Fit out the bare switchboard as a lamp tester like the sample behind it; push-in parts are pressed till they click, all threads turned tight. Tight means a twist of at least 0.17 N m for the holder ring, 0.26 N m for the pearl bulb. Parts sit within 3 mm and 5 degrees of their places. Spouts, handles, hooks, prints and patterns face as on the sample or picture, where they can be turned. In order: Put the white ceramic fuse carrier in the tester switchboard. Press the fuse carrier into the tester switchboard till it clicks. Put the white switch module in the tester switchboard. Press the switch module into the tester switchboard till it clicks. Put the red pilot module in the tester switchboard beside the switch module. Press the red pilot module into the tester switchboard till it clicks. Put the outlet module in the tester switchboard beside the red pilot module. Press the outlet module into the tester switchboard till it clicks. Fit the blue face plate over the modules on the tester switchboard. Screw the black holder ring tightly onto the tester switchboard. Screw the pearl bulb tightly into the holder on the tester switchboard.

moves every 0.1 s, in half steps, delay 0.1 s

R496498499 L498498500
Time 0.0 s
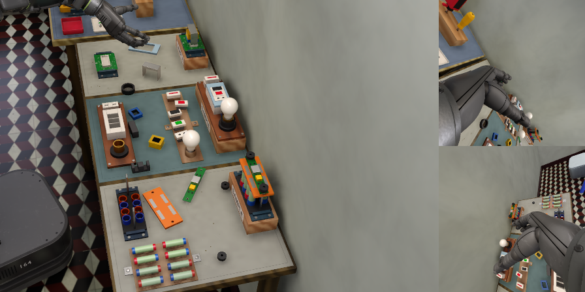C545 R461717576576539551534544417081t513490603i518589604m503590605r489590602l476588586e382669513 L404752691575488434436461434080t513510603i518411604m503411605r489410602l476412586e286777700

R496492499 L498494500
R498478500e500482500 L498480500e502482500
R498460500e500464500 L496460499e500464500
R498444502e500448500 L496442499e502448500
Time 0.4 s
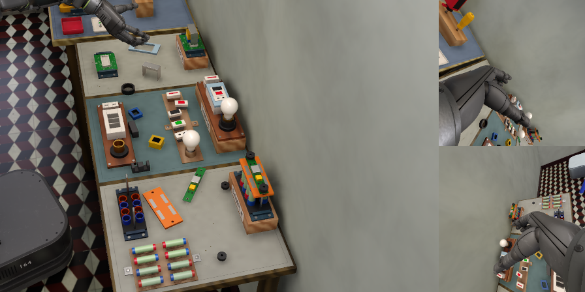C545 R461715576576539551534544417081t513490603i518589604m503590605r489590602l476588586e382669513 L404750691575488434436461434080t513510603i518411604m503411605r489410602l476412586e286776700

R496436499e498442502 L496436499e504444501
R496436499e498442502 L498436502e504444501
R496446499e502446500 L498448502e500444500
R498466500e508460500 L498466500e496454499
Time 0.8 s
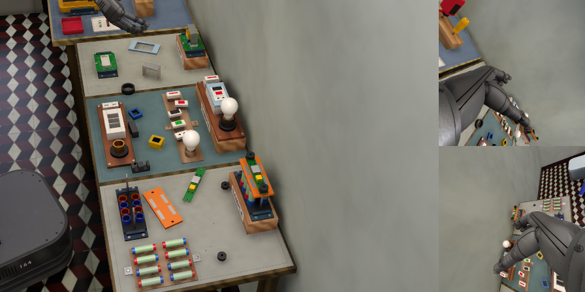C545 R461705576576539551534544417081t513490603i518589604m503590605r489590602l476588586e381660513 L404740691575488434436461434080t513510603i518411604m503411605r489410602l476412586e287768700

hold
hold
hold
hold
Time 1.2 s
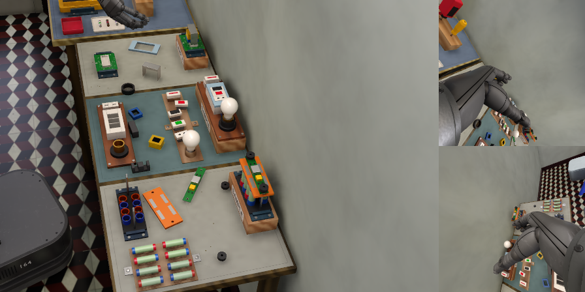C545 R461702576576539551534544417081t513490603i518589604m503590605r489590602l476588586e382655513 L404737690575488434436461434080t513510603i518411604m503411605r489410602l476412586e286762700

B500499499
B502493494
R496498499 B504485485
B507475476
L506498491 B509467467
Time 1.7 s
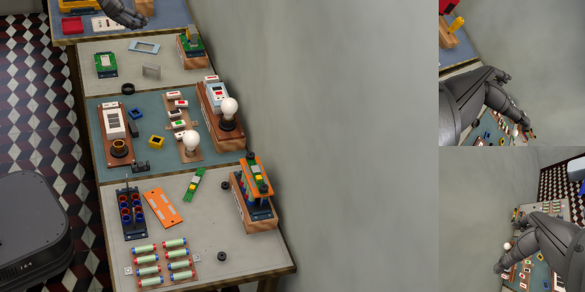C545 R461702572577539550532543416081t513490603i518589604m503590605r489590602l476588586e383655510 L406737688573487433434461436080t513510603i518411604m503411605r489410602l476412586e290762698

B511458460
B512452453
B513446448
B514442443
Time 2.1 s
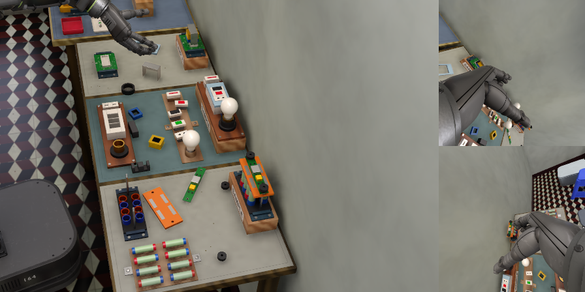C545 R471702543582539541522544413081t513490603i518589604m503590605r489590602l476588586e384655491 L429737664565488425427461444080t513510603i518411604m503411605r489410602l476412586e314762688

B514438440
B514437439
B514437439
B515438439
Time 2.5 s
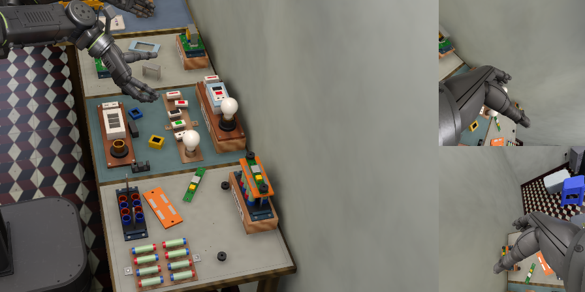C545 R476702497588539526507543410081t513490603i518589604m503590605r489590602l476588586e382655461 L457737624551488415419461457080t513510603i518411604m503411605r489410602l476412586e347762668

B514440442
B513444446
B512449451
B511456457
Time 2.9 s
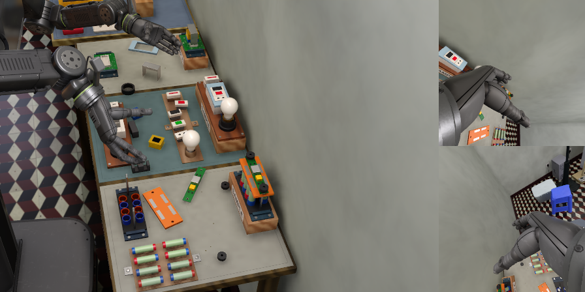C545 R474703451591539510491544411081t513490603i518589604m503590605r489590602l476588586e375655433 L477737580536488407413461472080t513510603i518411604m503411605r489410602l476412586e377762643

B510463464
B508472472
B505480480
B503490489
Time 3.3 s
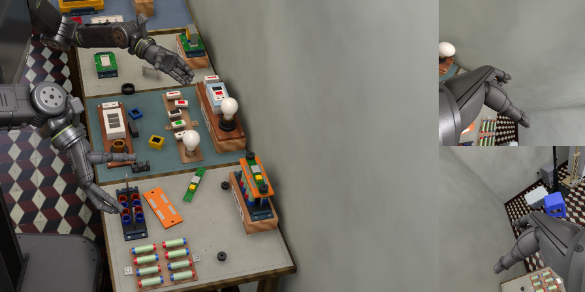C545 R468703423592539500481544412081t513490603i518589604m503590605r489590602l476588586e368654416 L485737550525488404410461481080t513510603i518411604m503411605r489410602l476412586e393762624

hold
hold
hold
hold
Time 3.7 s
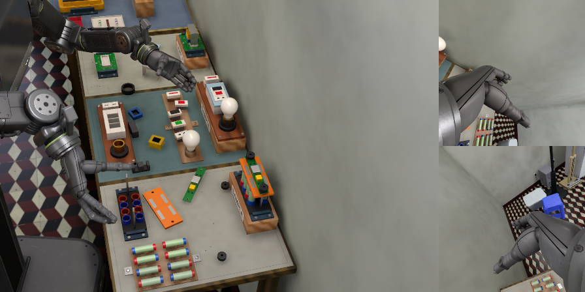C545 R467702419592539498480544412081t513490603i518589604m503590605r489590602l476588586e367654413 L486737546523488404410461483080t513510603i518411604m503411605r489410602l476412586e395762621

hold
hold
hold
hold
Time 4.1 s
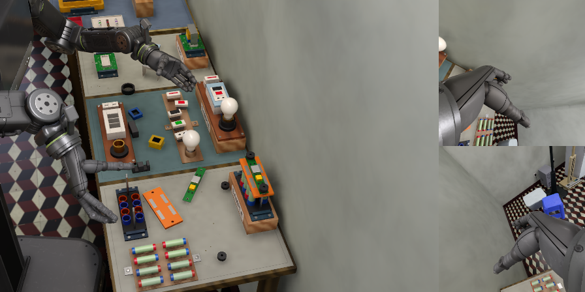C545 R467702419592539498480544412081t513490603i518589604m503590605r489590602l476588586e367655413 L486737546523488403410461483080t513510603i518411604m503411605r489410602l476412586e396762621

hold
hold
Li501500500r500507501l500501501
Lm501500500r500532497l501517506
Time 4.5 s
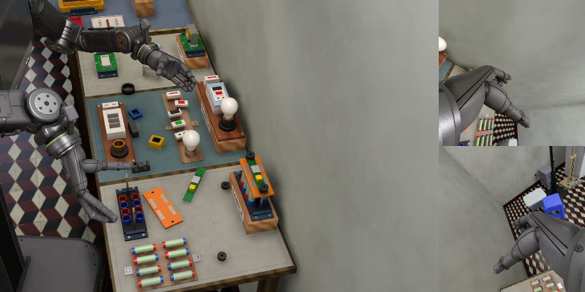C545 R467702419592539498480544412081t513490603i518589604m503590605r489590602l476588586e367655413 L486737546523488404410461483080t513510603i518411604m503411605r489410602l476412586e396762621

Li502500500m502500500r501553476l505544499
Lr502548460l506553476
Lr502525458l504537460
Lr501505474
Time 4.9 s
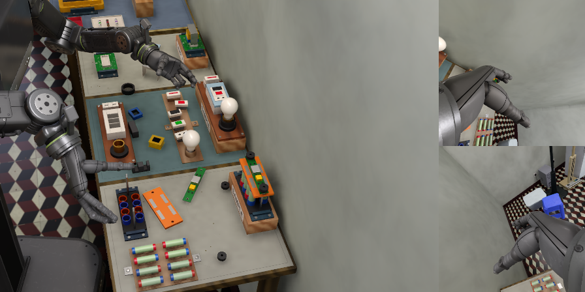C545 R467702419592539498480544412081t513490603i518589604m503590605r489590602l476588586e367655413 L486737546523488403410461483080t513510603i519411604m505411605r491461582l481454586e396762621

Lr500500492l500499485
Lr500500498l500499495
L499502504502498498500r500500498
L509514516511494494500r500500498e495502497
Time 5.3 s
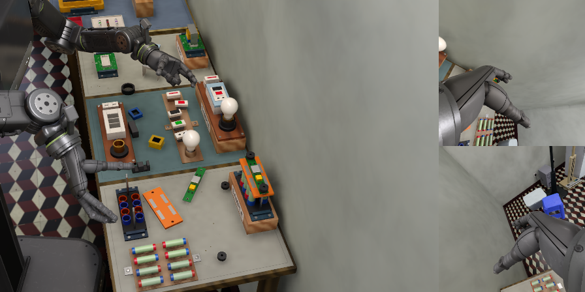C545 R467702419592539498480544412081t513490603i518589604m503590605r489590602l476588586e367655413 L486737546523488403410461483080t513511603i520411604m505411605r491467558l482467552e396762621

L526540542530486484500e487506495
L544574579555476475500e475510493
L556614621583468469500e462514488
L557652664609464468500e450518483
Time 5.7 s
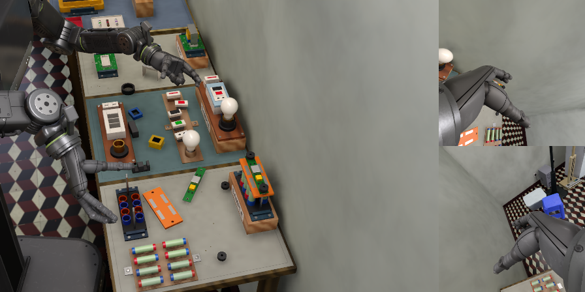C545 R467702419592539498480544412081t513490603i518589604m503590605r489590602l476588586e367655413 L490743551529499404409470473080t513511603i520411604m505411605r491467556l482467551e394763620

L540688701634466476500e441520479
L511712732652472490500e436520476
L475722748658480508500e432518475
L438714748655488523500e432514473
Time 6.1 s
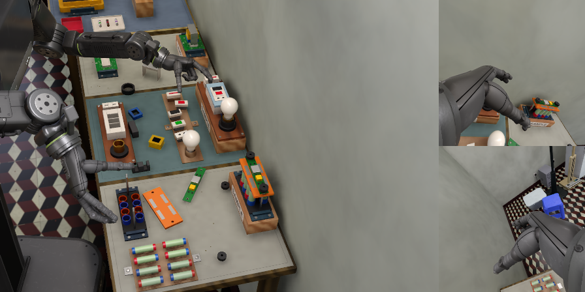C545 R467702419592539498480544412081t513490603i518589604m503590605r489590602l476588586e367655413 L499771581548551429414512450080t513511603i520411604m505411605r491467556l482467551e385765619

L409692732641496537500e438512476
L395660698620502542500e445508478
L404618651592504540500e459506481
L429574599559504531500e475504484
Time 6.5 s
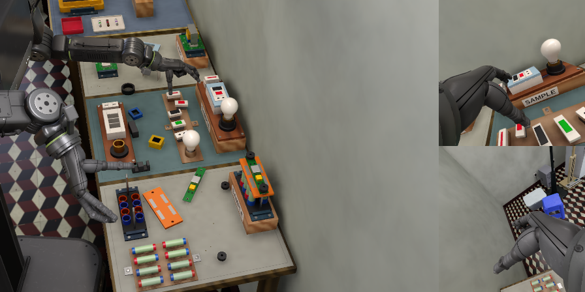C545 R467702419592539498480544412081t513490603i518589604m503590605r489590602l476588586e367655413 L487805621539592490412534466080t513511603i520411604m505411605r491467556l482467551e375767616

L458538552e486504489
L481516522514500509500e495502493
hold
hold
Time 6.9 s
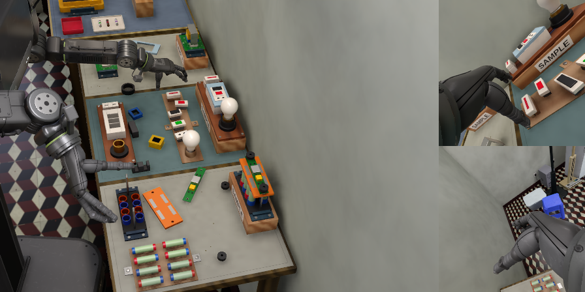C545 R467702419592539498480544412081t513490603i518589604m503590605r489590602l476588586e367655413 L478814634526595514407529476080t513511603i520411604m505411605r491467556l482467551e372767614

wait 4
L498498500
hold
hold
L502506502497500505500t500497501i500506501m500503500
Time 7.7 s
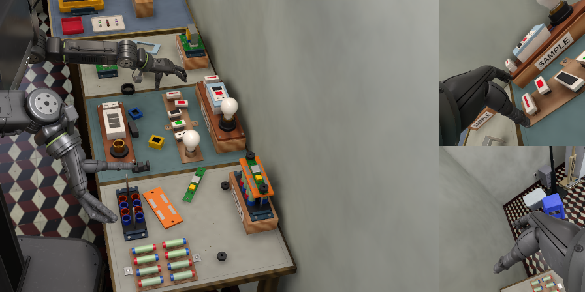C545 R467702419592539498480544412081t513490603i518589604m503590605r489590602l476588586e367655413 L478814634526595515407529476080t513511603i520411604m505411605r491467556l482467551e372767614

L505518503491500512500t500491501i500508501m500509500
L511530506487500522500t500489501m500512500
L514540509483500529500t500494500i500505500m500505500
L512540511483500531500t500496500i500505500m500505500
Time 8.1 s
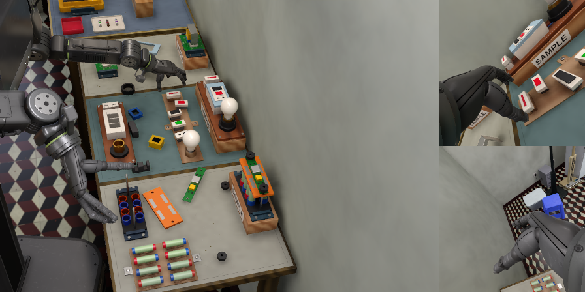C545 R467702419592539498480544412081t513490603i518589604m503590605r489590602l476588586e367655413 L479818634518598510405520475069t513501605i520419605m505420605r491467556l482467551e375766616

L510536510483500529500t500495500i500503500m500503500l501500499
L507536506487500522500t500482500i500508500m500510499r500500498l501500498
L503536503490500516500t500496500i500502500m500502500r500499500l501500500
L500526502t500503500i500499500m500499500
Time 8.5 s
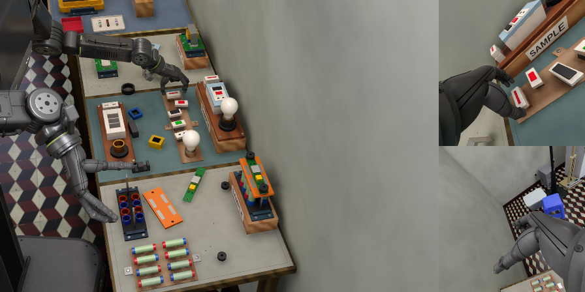C545 R467702419592539498480544412081t513490603i518589604m503590605r489590602l476588586e367655413 L480825635503600502403503474052t513491605i520426605m505427605r491467555l482467549e383764620

L500514502i500497500r500500501l500500501
hold
hold
hold
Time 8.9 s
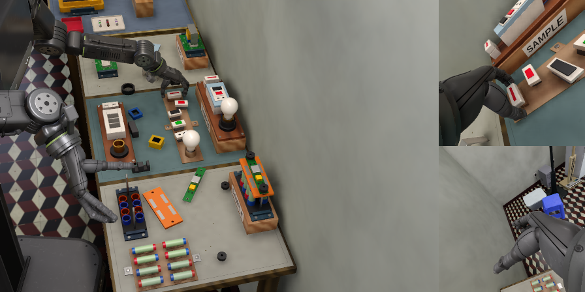C545 R467702419592539498480544412081t513490603i518589604m503590605r489590602l476588586e367655413 L480827635500600500403500474061t513498605i520424605m505424605r492467556l482467550e386764621

L498498500t500498500i500502500m500503500
Lt500496500i500505500m500505500
Lm500505500
Lt500496500i500505500m500505500
Lt500496500i500505500m500505500
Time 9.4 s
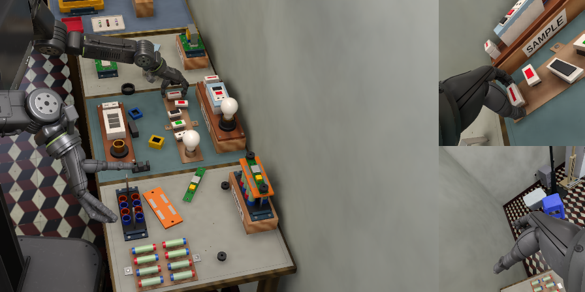C545 R467702419592539498480544412081t513490603i518589604m503590605r489590602l476588586e367655413 L480827635500600500403500474054t513494605i520428605m505428605r492467556l482467550e386764621

Li500505500m500505500
Lt500496500i500505500m500505500
Lt500496500i500505500m500505500
Lt500501500i500502500m501500500
Lt500490499i500504499m500504499r500500499l500500499
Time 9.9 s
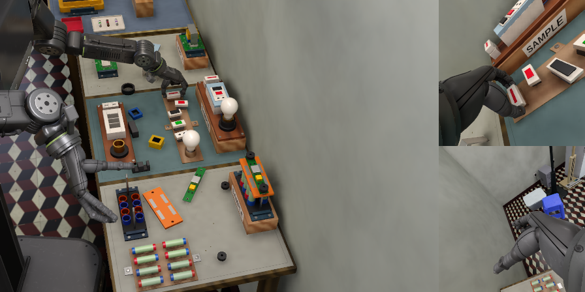C545 R467702419592539498480544412081t513490603i518589604m503590605r489590602l476588586e367655413 L480827635500600500403500474045t513492605i520434605m505434605r492467556l482467550e386764621

Lt501479497i499508499m500508498r500500497l500500498
Lt502471494i499512498m499513497
L498496500i499513498m499513496l501500498
L498480500t502472494i499516497m499515496r500500498l501499498
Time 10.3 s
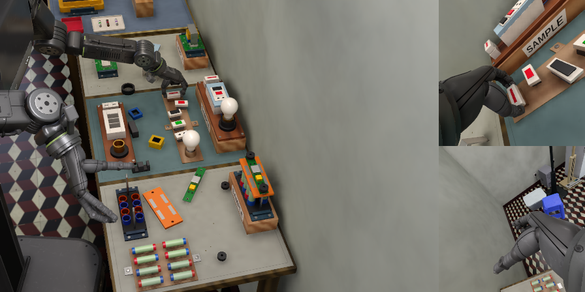C545 R467702419592539498480544412081t513490603i518589604m503590605r489590602l476588586e367655413 L480827635500600500403500474043t513490604i520434605m505434605r492467554l482467549e386764621

L498460500r500500498
L498434500503500495500r500500498l500500498
L490416498506500489500t502471493i499515497r500500498l500500498
L462416488512500480500
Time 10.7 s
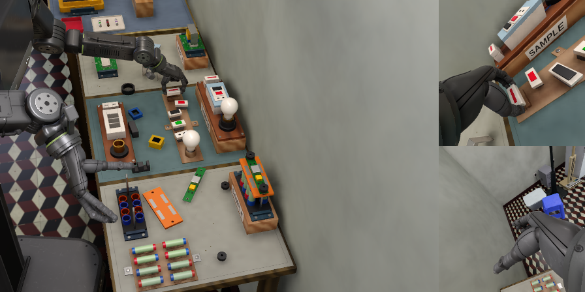C545 R467702419592539498480544412081t513490603i518589604m503590605r489590602l476588586e367655413 L480822635501600501403501474042t513490605i520435605m505435605r492467552l482466547e385763622

L428426474516500473500r500500498l500500498
L394452461519500467500
L373472454519500467500
L363488454r500499499l500499499
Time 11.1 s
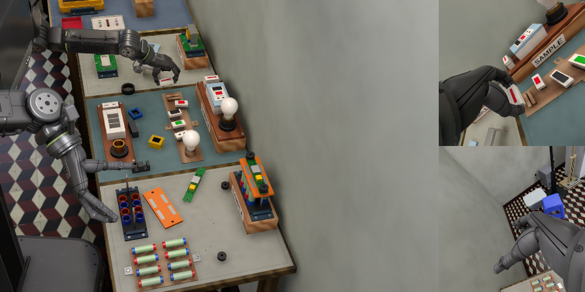C545 R467702419592539498480544412081t513490603i518589604m503590605r489590602l476588586e367655413 L472810632514599509405516475042t513490605i520435605m505435605r492467549l482466544e369763620

L362496456506500493500
L364500456494500511500
L368504457487500524500
L376516459481500531500t503471493r500499499l500499499
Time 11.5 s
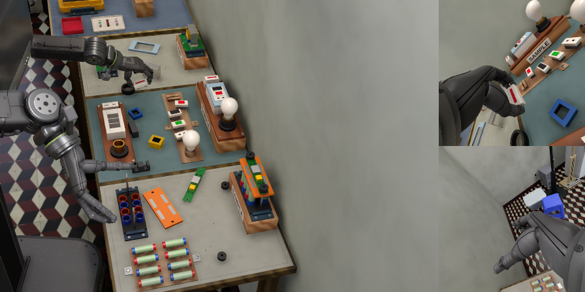C545 R467702419592539498480544412081t513490603i518589604m503590605r489590602l476588586e367655413 L451808625521597513406524476042t513490605i520435605m505435605r492466548l482466544e346760610

L389534464481500533500
L416546472484500527500
L441550481488500520500
L468538489491500512500r499499499
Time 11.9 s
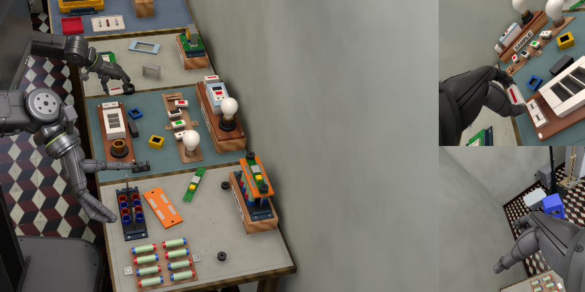C545 R467702419592539498480544412081t513490603i518589604m503590605r489590602l476588586e367655413 L432813618505600504404506474042t513490605i520435605m505435605r492465547l481465543e335752610

hold
hold
hold
hold
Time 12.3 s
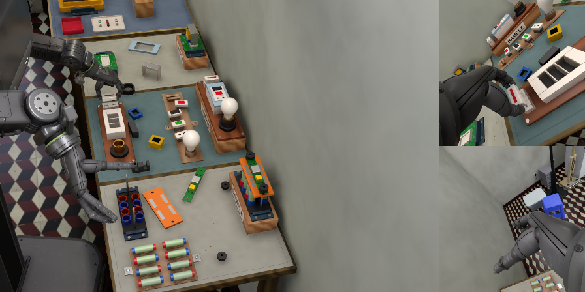C545 R467702419592539498480544412081t513490603i518589604m503590605r489590602l476588586e367655413 L428817617500600500403500474042t513490605i520435605m505435605r491464547l481465543e334751611

hold
hold
L500502502
hold
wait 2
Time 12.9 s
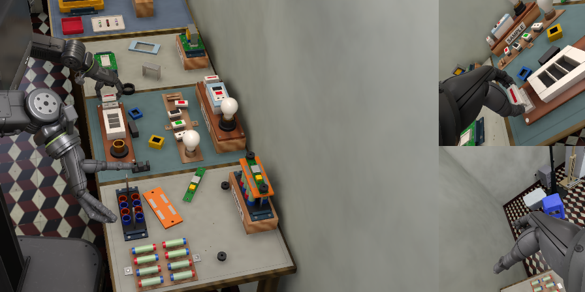C545 R467702419592539498480544412081t513490603i518589604m503590605r489590602l476588586e367655413 L428818617500600500403500474042t513490605i520435605m505435605r491464547l481465543e334751611

L502512502500502500500
L503522503500504500500
L503528503
L502528502
L500528502
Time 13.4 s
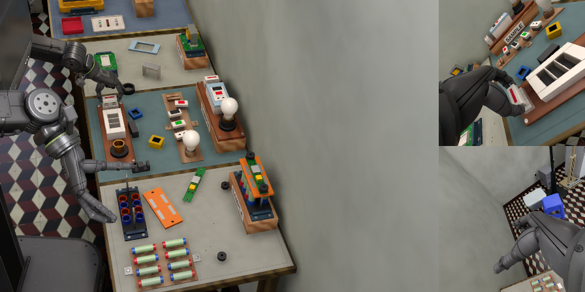C545 R467702419592539498480544412081t513490603i518589604m503590605r489590602l476588586e367655413 L428820617500600500403500475042t513490605i520435605m505435605r491464547l481465543e335752611

L500526500
L500520500
hold
hold
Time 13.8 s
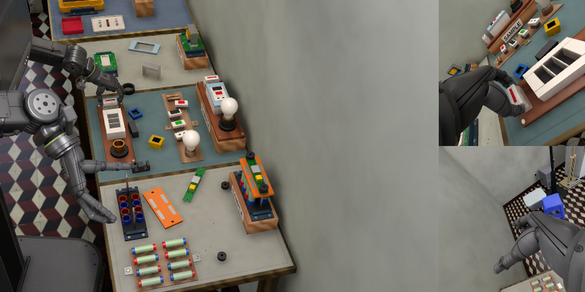C545 R466702419592539498480544412081t513490603i518589604m503590605r489590602l476588586e367655413 L429823617500600500403500476042t513490605i520435605m505435605r491464547l481465543e336753611

hold
L500506502t501485498i499507499m500507499
L500500502t500499500i500500501m500500501
L498496502t500501500i500499500m500499500
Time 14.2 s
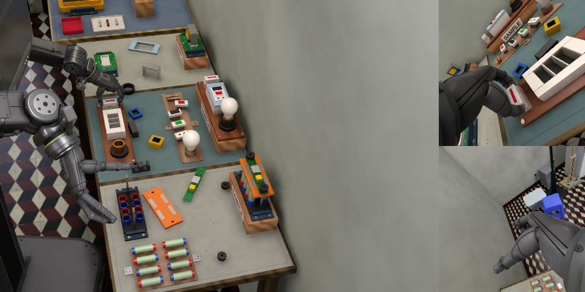C545 R466702419592539498480544412081t513490603i518589604m503590605r489590602l476588586e367655413 L429824617500600500403500476042t513490604i520435605m505435605r491464547l481465543e336753611

Lt500501500i500498500m500498500
Lt500501500i500498500
L500496500t500502500i500497500m500498500
L500480500503500495500t500507500i500492500m500492500r500500502l500501503
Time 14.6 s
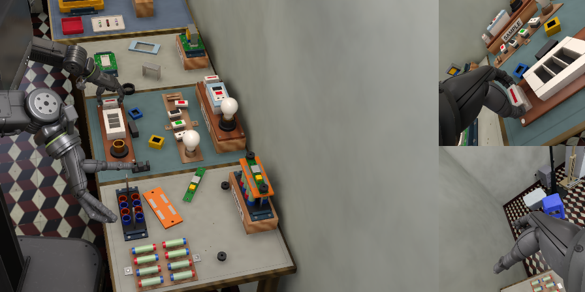C545 R467702419592539498480544412081t513490603i518589604m503590605r489590602l476588586e367655413 L428823617500600500403500476047t513493604i520432606m505433605r491464547l481465543e336753611

L500464500508500490500i500492500m500491500r500501503
L510456502514500481500t500504500r500502506
L521460505520500476500i500497500r500501503l501501504
L534470505522500472500l501501503
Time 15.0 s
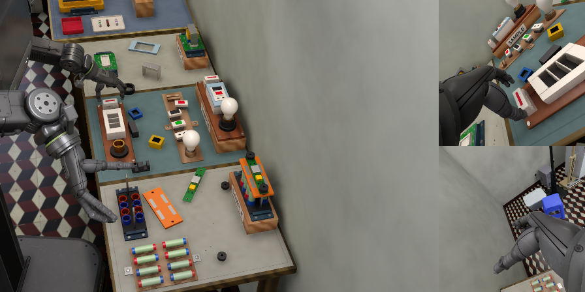C545 R467702419592539498480544412081t513490603i518589604m503590605r489590602l476588586e367655413 L429818617506600505403507476062t513499605i520424606m505424605r491466551l481466545e334752609

L538482506522500472500r500500502
L532496505517500477500l500500501
L522506503512500484500l500500501
L512518503506500491500r500500502l500500501
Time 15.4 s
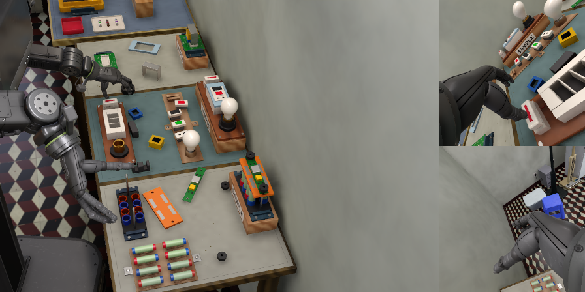C545 R467702419592539498480544412081t513490603i518589604m503590605r489590602l476588586e367655413 L435815619521597516405524478062t513499605i520423606m505424605r491466553l482466548e333756600

L506524501
L502530502
L500530502t500499500
L500528502
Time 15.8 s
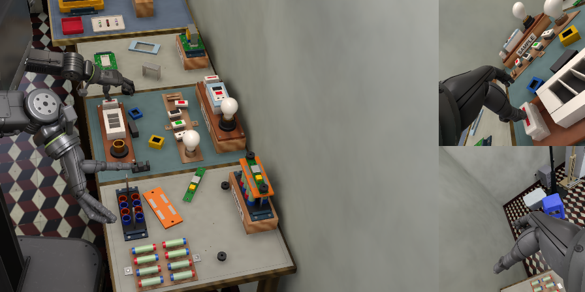C545 R466702418592539498480544412081t513490603i518589604m503590605r489590602l476588586e367654413 L437817618523596518406527478062t511499604i520423606m505424605r491466555l482467549e335758597

L499528504
Lt504500501
Lt505501501
Lt506502501
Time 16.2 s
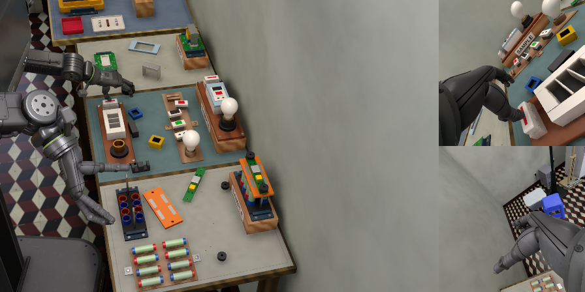C545 R466702418592539498480544412081t513490603i518589604m503590605r489590602l476588586e367654413 L436818618521596518406525478060t509496604i520423606m505424605r491466555l482467549e335758597

Lt507502501
L502516509t504498501m500501500l501501501
L502498509t505500501i500502500m500502500
L508474508497500495500t505500501
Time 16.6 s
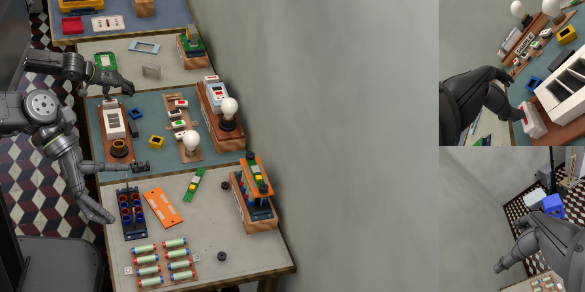C545 R466702418592539498480544412081t513490603i518589604m503590605r489590602l476588586e367654413 L436818618521596518406524478060t510496604i520424606m505424605r491466555l482467550e335758598

L520442504495500495500t505500501
L544430495493498494500t501499500
L575444484493494492500t499500500
L603470479492492492500
